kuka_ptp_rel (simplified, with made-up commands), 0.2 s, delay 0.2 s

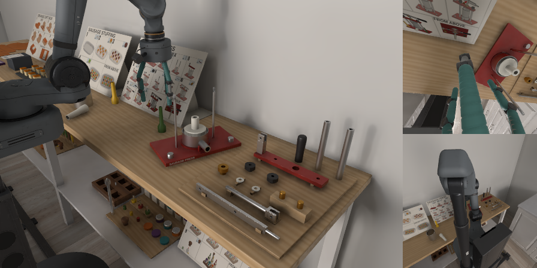R joints 33 -21 8 121 -16 58 -82, 466 -149 145, 1 -1 -100, 81 -58 2, 100. Torso joints 765. Base. Camera -154 -971 546, 62 62 -47, 71 -71 0

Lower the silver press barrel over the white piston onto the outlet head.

PTP_REL {A1 -6.56, A2 -1.59, A3 -2.05, A4 2.63, A5 0.13, A6 -0.05, A7 9.09}
